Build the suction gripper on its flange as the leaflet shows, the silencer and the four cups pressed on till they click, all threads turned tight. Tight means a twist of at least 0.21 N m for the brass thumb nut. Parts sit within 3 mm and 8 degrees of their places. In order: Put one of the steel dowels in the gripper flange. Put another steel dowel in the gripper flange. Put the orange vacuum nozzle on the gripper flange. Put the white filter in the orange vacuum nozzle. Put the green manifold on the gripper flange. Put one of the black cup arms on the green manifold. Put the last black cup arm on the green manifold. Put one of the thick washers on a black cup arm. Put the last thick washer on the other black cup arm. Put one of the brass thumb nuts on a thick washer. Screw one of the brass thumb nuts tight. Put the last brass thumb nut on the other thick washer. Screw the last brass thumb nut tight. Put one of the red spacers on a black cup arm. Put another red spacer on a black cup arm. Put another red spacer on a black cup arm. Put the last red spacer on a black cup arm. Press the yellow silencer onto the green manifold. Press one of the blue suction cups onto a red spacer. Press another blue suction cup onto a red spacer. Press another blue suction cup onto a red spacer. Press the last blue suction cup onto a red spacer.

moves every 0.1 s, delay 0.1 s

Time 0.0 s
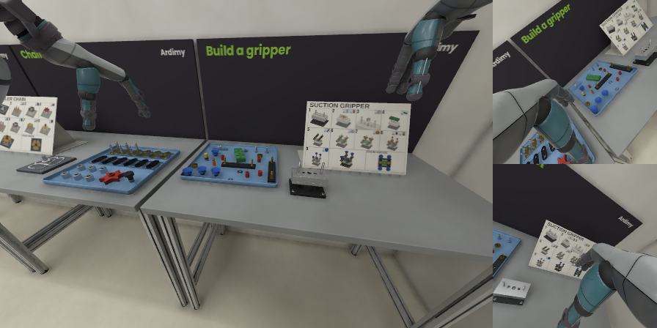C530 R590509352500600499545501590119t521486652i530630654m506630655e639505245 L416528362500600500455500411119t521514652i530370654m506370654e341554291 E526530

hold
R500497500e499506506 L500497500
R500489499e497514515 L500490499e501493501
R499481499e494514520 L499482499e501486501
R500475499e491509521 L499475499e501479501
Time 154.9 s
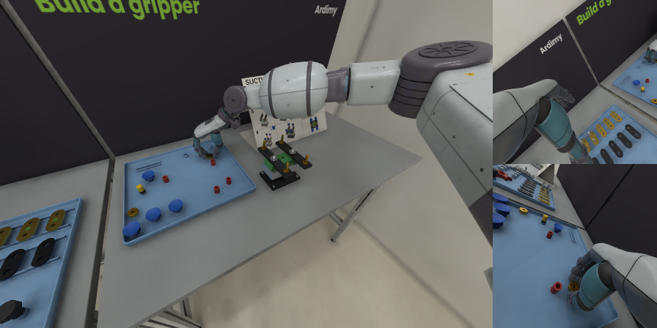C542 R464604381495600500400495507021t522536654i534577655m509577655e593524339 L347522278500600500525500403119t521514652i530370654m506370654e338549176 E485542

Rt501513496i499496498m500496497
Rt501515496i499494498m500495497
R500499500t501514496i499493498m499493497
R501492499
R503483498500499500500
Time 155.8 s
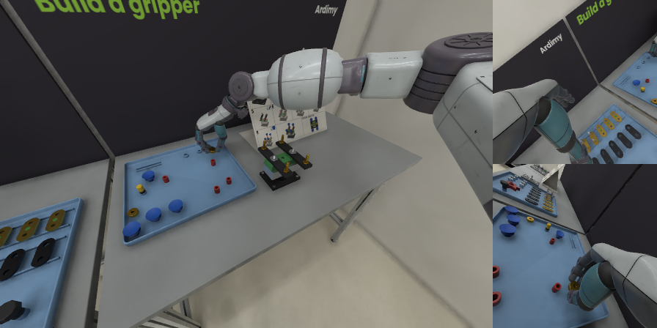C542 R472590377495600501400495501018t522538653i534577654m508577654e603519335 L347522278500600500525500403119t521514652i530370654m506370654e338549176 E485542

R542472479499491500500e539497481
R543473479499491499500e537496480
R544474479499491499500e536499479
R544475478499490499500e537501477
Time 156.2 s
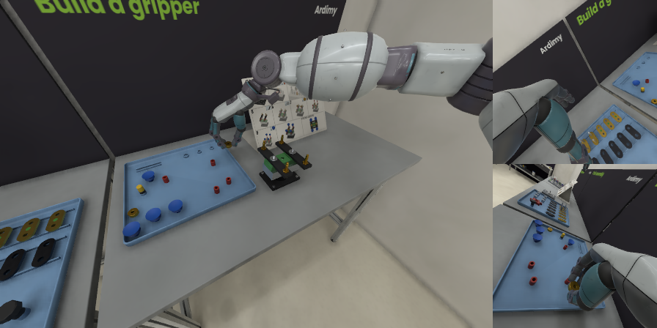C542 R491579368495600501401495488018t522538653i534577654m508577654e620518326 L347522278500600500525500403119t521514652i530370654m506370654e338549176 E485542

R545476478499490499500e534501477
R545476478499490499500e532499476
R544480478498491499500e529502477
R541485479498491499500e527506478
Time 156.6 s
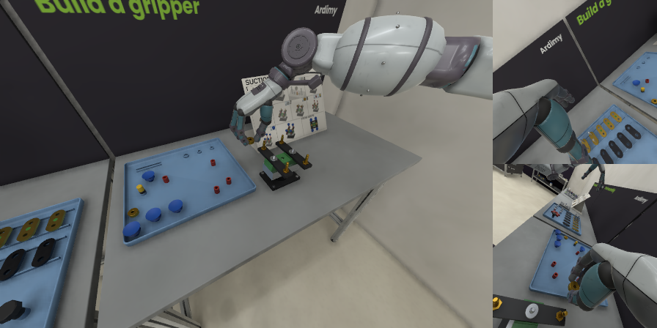C542 R510569359495600500404495474018t522538653i534577654m508577654e634519316 L347522278500600500525500403119t521514652i530370654m506370654e338549176 E485542

R536493482499492499500e523505480
R531501485499493499500e519506483
R521510489e513506488
R512517494499497500500
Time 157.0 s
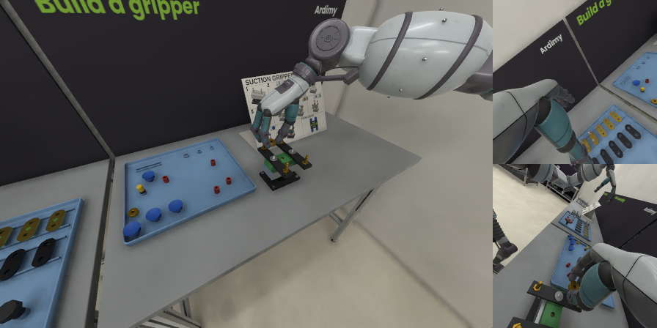C542 R523569352495600499406495465018t522538653i534577654m508577654e643522308 L347522278500600500525500403119t521514652i530370654m506370654e338549176 E485542

R505516498
R501511500
R500506500499500499500
hold
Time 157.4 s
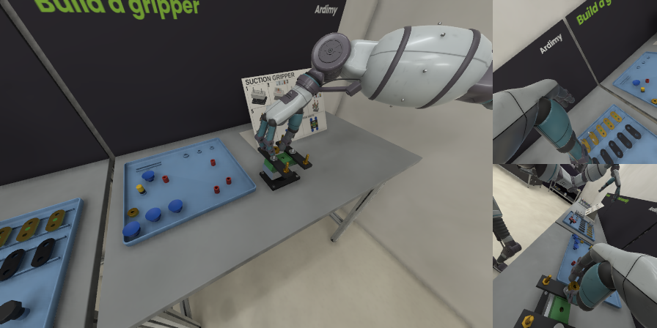C542 R524574351496600498407495463018t522538653i534577654m508577654e644524307 L347522278500600500525500403119t521514652i530370654m506370654e338549176 E485542

hold
hold
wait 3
R499503500
R499505500
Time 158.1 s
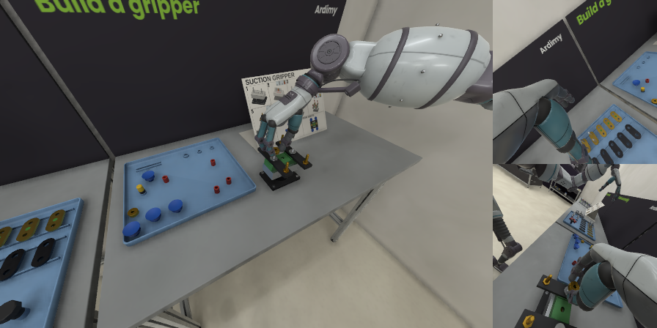C542 R524574351496600498407495463018t522538653i534577654m508577654e644524308 L347522278500600500525500403119t521514652i530370654m506370654e338549176 E485542

R499506500
R500506500
R500506500
R500505500
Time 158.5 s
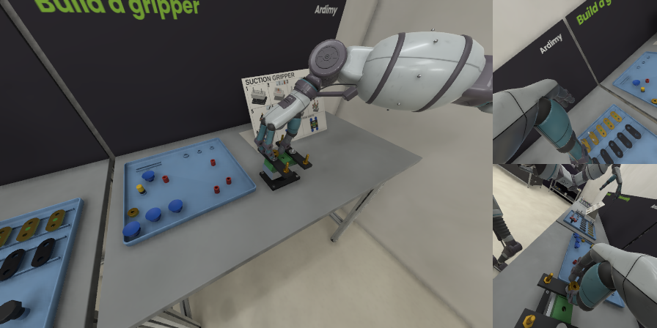C542 R524577351496600498407495463018t522538653i534577654m508577654e644525308 L347522278500600500525500403119t521514652i530370654m506370654e338549176 E485542

hold
Rt500514497i499492498m500495499
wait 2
R500501500500510500500t500516495m500494497
R500501500500520500500t500517495i498491497m500493497e513497485
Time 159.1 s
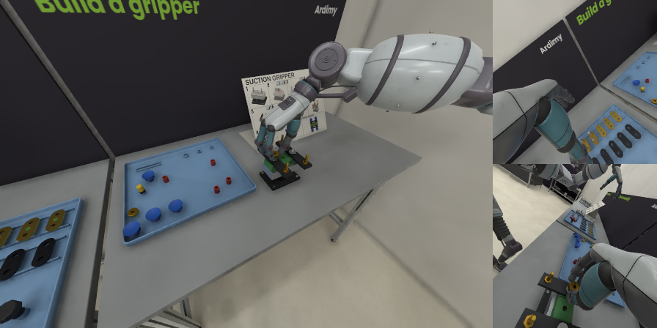C542 R524577351496600498405496469018t521538653i534576655m509576654e645525307 L347522278500600500525500403119t521514652i530370654m506370654e338549176 E485542

R500500500501529501500
R500500500501534501500
R500500500500536501500t502517495
R500500500500535501500e514496481
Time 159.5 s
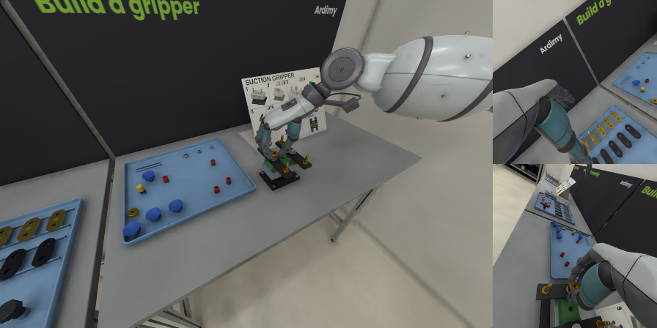C542 R524578351496600500401496515018t520538653i534576654m509577654e652525298 L347522278500600500525500403119t521514652i530370654m506370654e338549176 E485542

R499500500501534501500
R499500499501533500500
R499501499500533500500e502502499
R499500500500534500500e497505506
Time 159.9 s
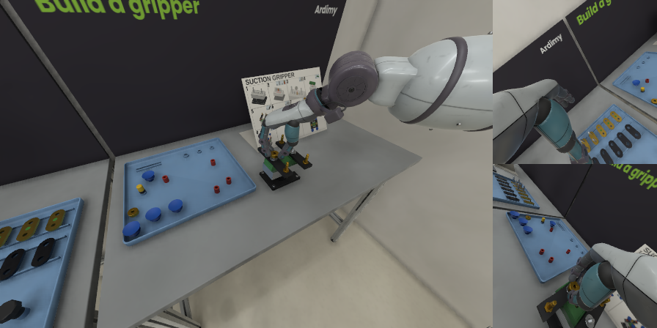C542 R524578351497600502421496561018t520538653i533576654m509577654e654523295 L347522278500600500525500403119t521514652i530370654m506370654e338549176 E485542

R499500500500535500500
R499500500501537500500
R499500500501540500500
R499501500500542500500e467483533
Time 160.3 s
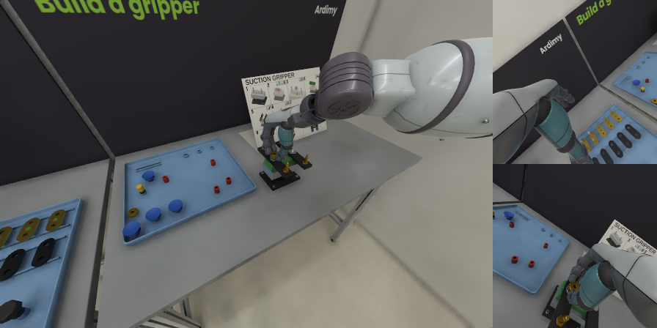C542 R524577351497600504472495596018t520538653i533576654m509577654e649522302 L347522278500600500525500403119t521514652i530370654m506370654e338549176 E485542

R499501500499545499500
R499501500499548499500e448478544
R498501500499551498500
R498501500499552498500e437479542
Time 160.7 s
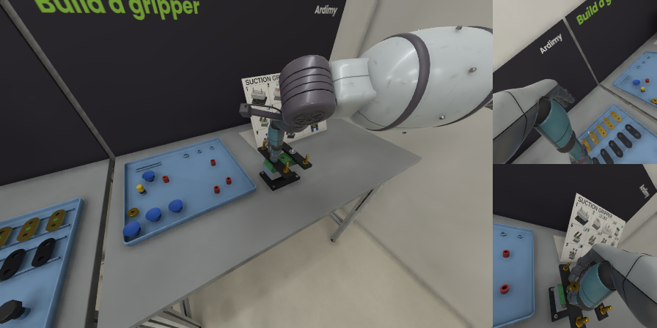C542 R523577351499600504533496594018t520538653i533576654m509577654e630514318 L347522278499600500525500403119t521514652i530370654m506370654e338549176 E485542

R499501500499544497500e446475530
R499501500499533497500t504517495m500492497e457472518
R499501499499519498500e474480509
hold
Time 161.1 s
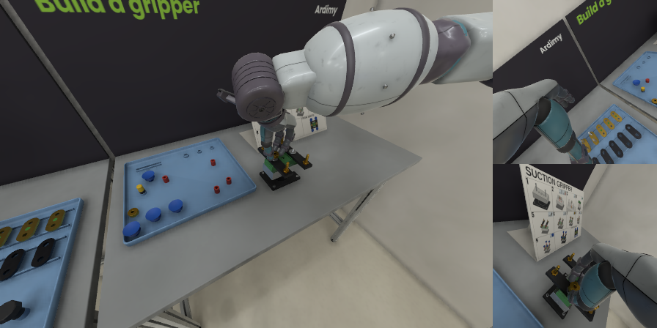C542 R523577351502600504574496567018t520538653i533576654m509577654e614505326 L347522278500600500525500403119t521514652i530370654m506370654e338549176 E485542

R500501499
hold
R500501500499500499500t503514496i499493498m500493498
R501501500499499499500t501505499i500497499m500497499e498496499
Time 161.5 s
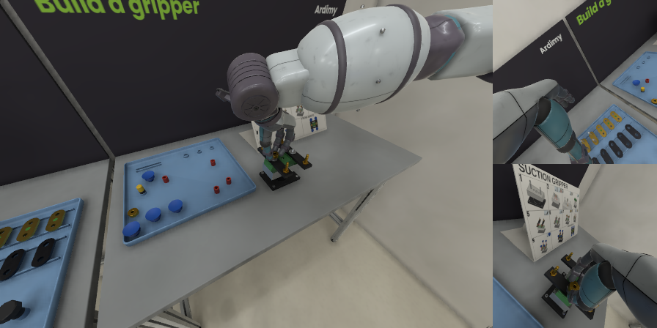C542 R523577351503600503575495566018t521538653i534576654m509577654e613504327 L347522278500600500525500403119t521514652i530370654m506370654e338549176 E485542

R501500500499497500500t500499500i500501500m500501500e502492496
R501500500500490500500e509495493
R501501500500481500500i499501500m500501500
R501501499500470500500t500500499i500501500m500501500e531507483
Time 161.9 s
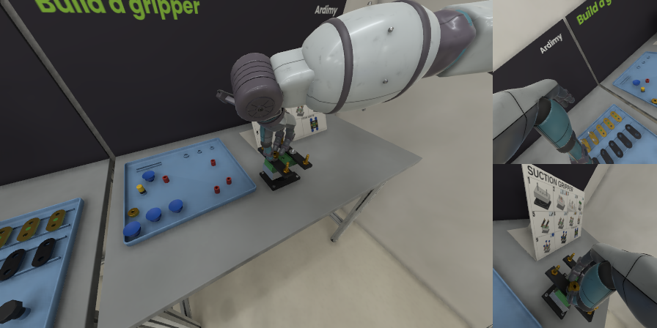C542 R524577351503600503564496577022t521536653i534578655m509578654e617503324 L347522278500600500525500403119t521514652i530370654m506370654e338549176 E485542

R501500499500461500500t500498500i500502500m500503500e544511475
R502500499500454501500t499496500i500505500m500505500e554517465
R502499499500450501500t500496500m500505500
R502499499501450501500t500498500m500503500e557528456
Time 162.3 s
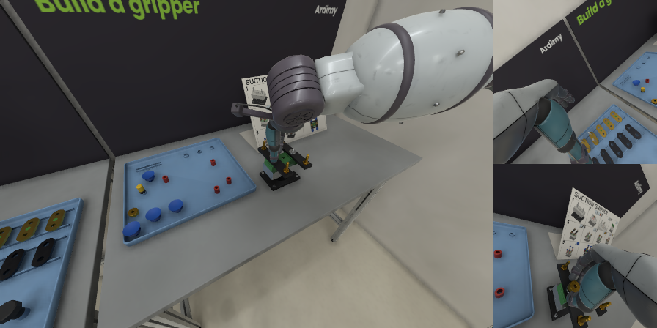C542 R524578351502600503505497600030t521533653i534582655m509583654e636509312 L347522278500600500525500403119t521514652i530370654m506370654e338549176 E485542

R502500500501453502500
R502500501500457502500m500499500
R501500501500461502500e526518472
R501499501500464502500
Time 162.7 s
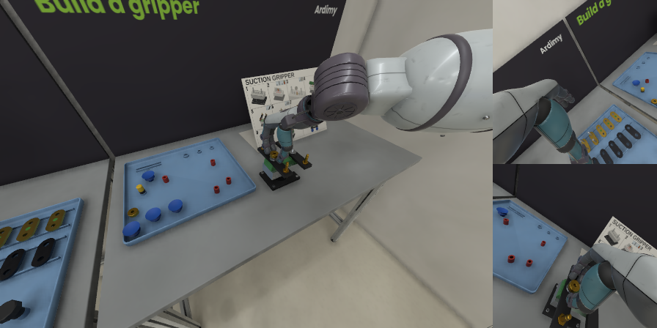C542 R524578351499600504438497579031t521532653i533583655m509583654e651518298 L347522278500600500525500403119t521514652i530370654m506370654e338549176 E485542

R501499501500465502500
R501500502500466502500
R501500502499467501500
R500500502499467501500e497513507
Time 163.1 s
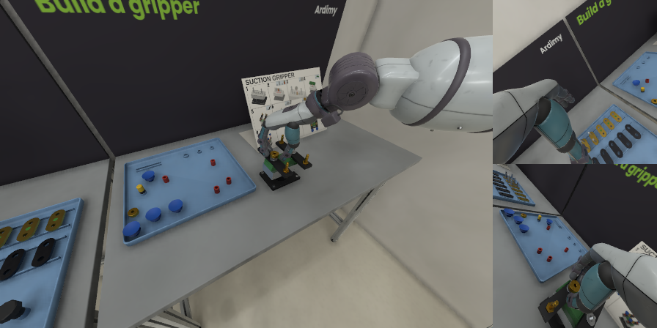C542 R524578351497600503411496545031t521532653i533583655m509583654e654522295 L347522278500600500525500403119t521514652i530370654m506370654e338549176 E485542

R500500502499466501500
R500501502499465500500
R500500501499466500500
R499500501499469500500
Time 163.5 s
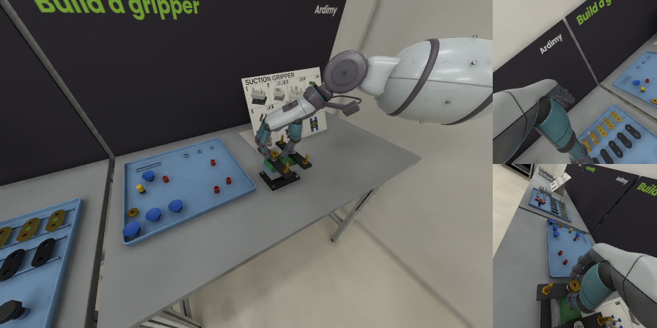C542 R524578351496600501400496496031t521532653i533583655m509583654e650526301 L347522278500600500525500403119t521514652i530370654m506370654e338549176 E485542

R499500501499478500500
R499500500499490500500
hold
hold
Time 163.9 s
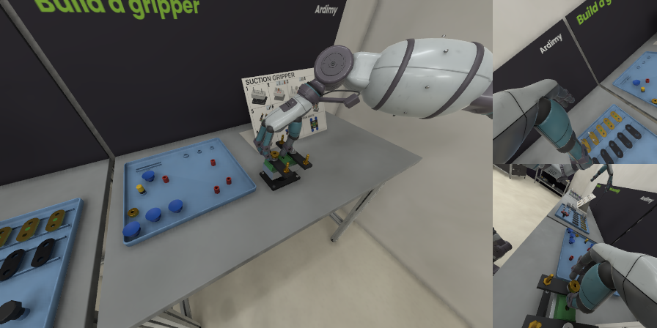C542 R524578351495600499403495476031t521532653i533583655m509583654e647527305 L347522278500600500525500403119t521514652i530370654m506370654e338549176 E485542

hold
R500500501500501500500t500503500i500496500m500497500
R500500501500503500500t500505500i500495500m500495500
R500500500500504500500i500495500m500495500e503495496
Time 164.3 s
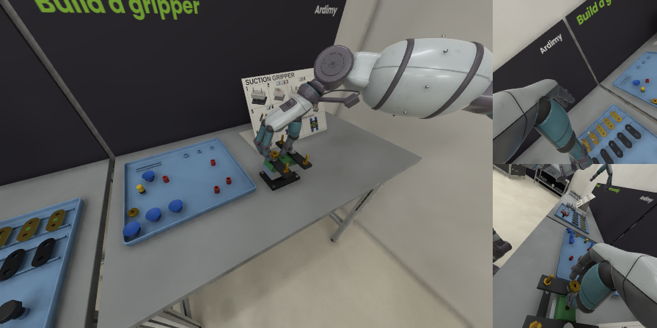C542 R524578352496600499403496478026t521534653i533580655m509580655e647527304 L347522278500600500525500403119t521514652i530370654m506370654e338549176 E485542

R500500499500506500500t500504500i500494500m500495500e504496495
R501499499500512500500t500504500i500500499m500499500
R501500499500519500500t501502499i500498499m500498499
R501500499500527500500t502509498i499495499m500495498
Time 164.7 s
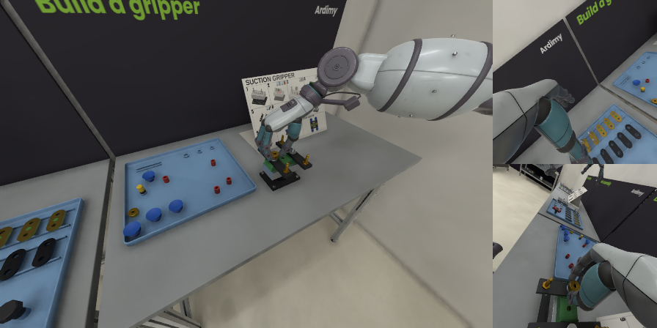C542 R524578351496600500400496495021t520537653i534579654m509579655e650526301 L347522278500600500525500403119t521514652i530370654m506370654e338549176 E485542

R501500499500533501500t503514496i499491498m499492497
R500499498500534501500t502516495i498490497m499491496e512495483
R500499498500534501500t502516495i498490497m499490496
R500499498501533500500
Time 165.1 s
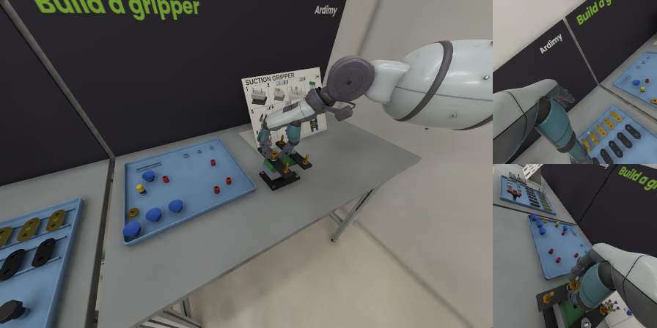C542 R524578351496600501410496543018t520539652i534577655m509577654e655525295 L347522278500600500525500403119t521514652i530370654m506370654e338549176 E485542

R500499498501534500500
R500499498501535500500t503515496
R500499499500537500500
R499499499500539500500
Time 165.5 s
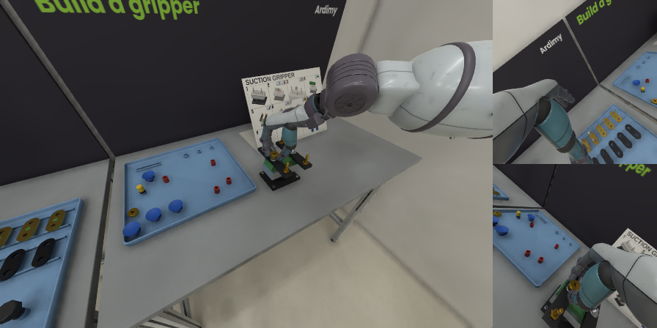C542 R524578351497600503443496582018t521539653i534578655m508577654e653523297 L347522278500600500525500403119t521514652i530370654m506370654e338549176 E485542

R499499499500541499500
R498500499500543499500e463481537
R498500499500547499500e453474542
R498500500500551499500
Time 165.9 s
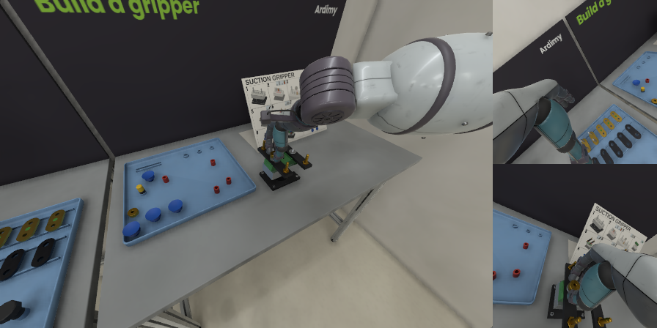C542 R524578351498600503504497600018t522539653i534578655m508576654e639516311 L347522278499600500525500403119t521514652i530370654m506370654e338549176 E485542

R498500500500552498500e437478545
R498500500500549497500e438465535
R498500501500539497500e449465523
R499499500500527498500t501516495m500493497e464473512
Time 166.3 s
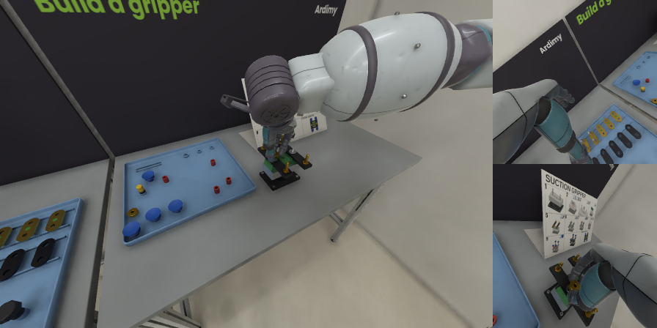C542 R524578351501600504566496575018t521538653i533577655m508576654e617505324 L347522278500600500525500403119t521514652i530370654m506370654e338549176 E485542

R499499500499514498500
hold
R500500500500501499500
hold
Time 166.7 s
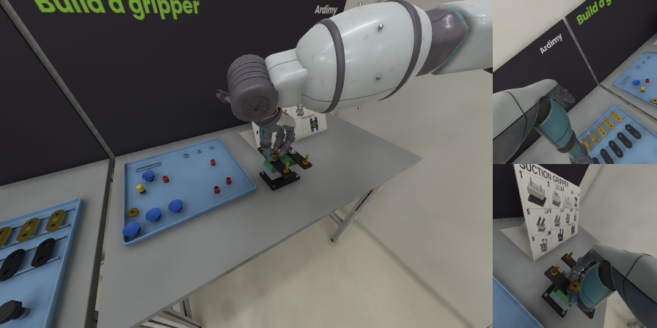C542 R523578351503600503575496566018t520538653i533577655m508576654e612501326 L347522278500600500525500403119t521514652i530370654m506370654e338549176 E485542

hold
R500500500500498500500t501511497i499494498m500495498
R500500500500496500500t500502500i500498500m500499500
R500499500500489500500t500499500i500501500m500501500e510499494
